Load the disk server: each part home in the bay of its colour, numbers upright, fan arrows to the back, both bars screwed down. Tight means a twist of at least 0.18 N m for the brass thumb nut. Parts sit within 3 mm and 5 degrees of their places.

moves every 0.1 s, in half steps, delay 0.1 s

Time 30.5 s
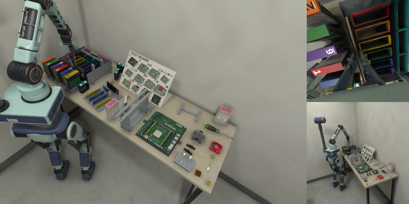C548 R360719540500600501556499583014e368584481

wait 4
R497500500
hold
hold
hold
R500486500
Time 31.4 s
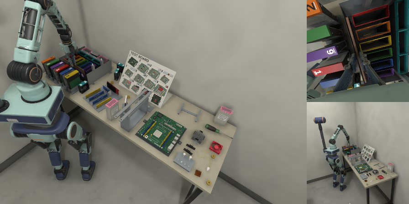C548 R360719540499600501556499583014e367583481

R500468500500498500500
R498448499500482500500
R496430499500462500527
R489420494500442500500
R480418487500424500500
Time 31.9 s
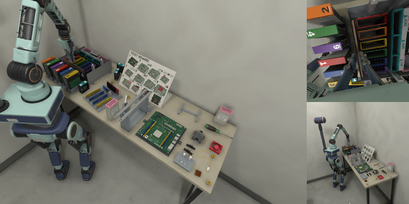C548 R359708540499600501544499590015e368578475

R464428477498412499500
R449446471498410499500
R439470465498410499500
R434492461498412499500
R436512462498420499500
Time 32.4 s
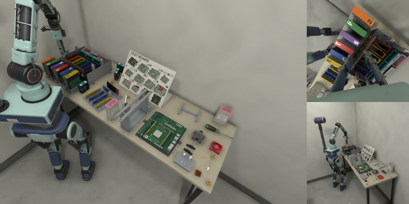C548 R348691533500600501466499594041e369571464

R443528466497432500500
R458544475499444502500
R477550487500460500500
R491542493500478500500
R498526499
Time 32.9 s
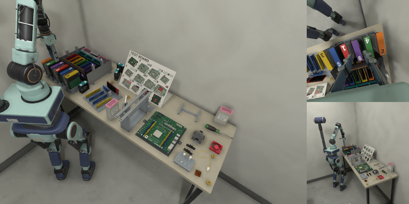C548 R336700525501600500418501557041e368573468

R500514500
hold
R500500500500500500500
hold
hold
R502512501
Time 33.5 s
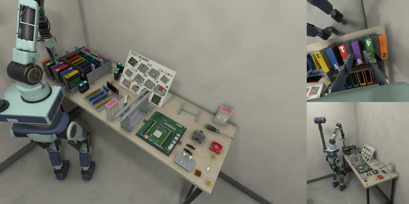C548 R335704525500600500416501555041e368574470

R504528501500502500500
R503542502
R502546501
R500538500
R501526498
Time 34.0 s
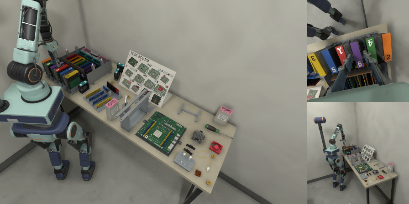C548 R336712525500600499417501556041e368578475

R500514500
hold
hold
R500498500500500500476
hold
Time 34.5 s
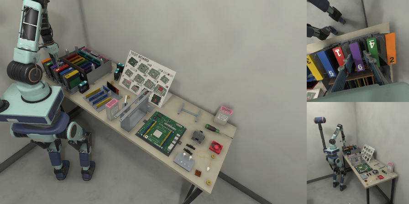C548 R336715525500600500417501556041e368580477

hold
hold
hold
hold
hold
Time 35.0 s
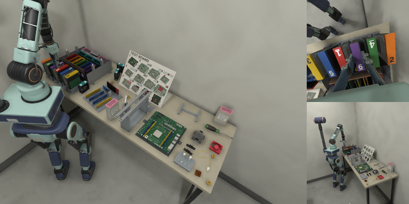C548 R336715525500600499417501556026e368580477

hold
R500484500
R500466500
R500434500
R502406501
R500384503502502501500
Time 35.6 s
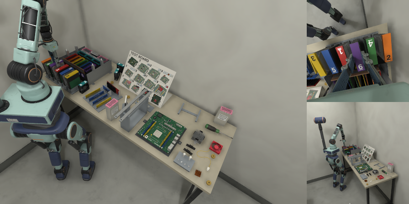C548 R336708525500600499417501556026e368576473

R500376500
R502376501500510500500
R504384501500524500500
R516408505500544500500
R531436509501562498500
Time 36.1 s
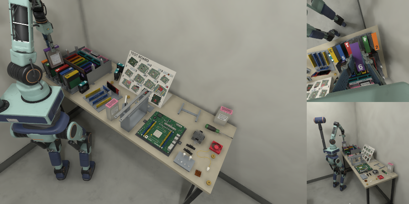C548 R336676525500600499423500563026e367566454

R543456513501570498500
R549468513500570500500
R550480511500570500500
R550486511500570500500
R549490513498570499500
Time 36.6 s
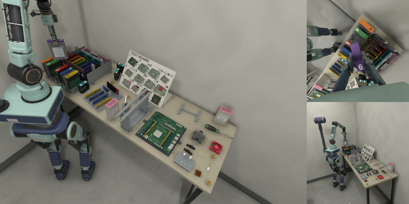C548 R348665528499600500475500597026e365563449

R549492513500570497500
R547496511501570498500
R547496509500570500500
R545496510500570500500
R546498513501570498500
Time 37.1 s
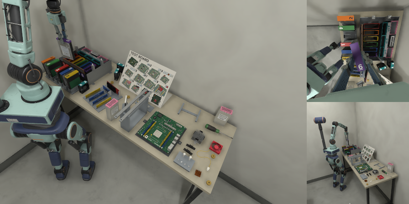C548 R360664531500600500541501591026e366564450

R545498510501570498500
R544496509500570500500
R545498510500568500500
R547500511498570499500
R547502511500568500500
